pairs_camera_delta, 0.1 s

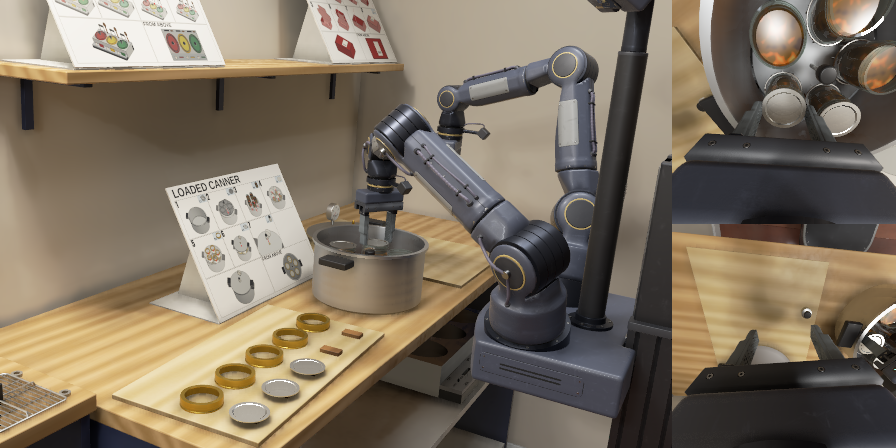R 285 -103 1977, -7 97 25, -33 21 -92, 76. L 97 35 1830, -7 97 25, -86 7 -51, 62. Base. Camera 613, 7 -97 -25

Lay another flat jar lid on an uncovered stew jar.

R: position x=+0 y=+0 z=+0 | L: position x=+0 y=+1 z=+0 rotation rx=+0.1 ry=+0.0 rz=-0.1 grip=+14 | base forward=+0 left=+0 turn_left=+0.0
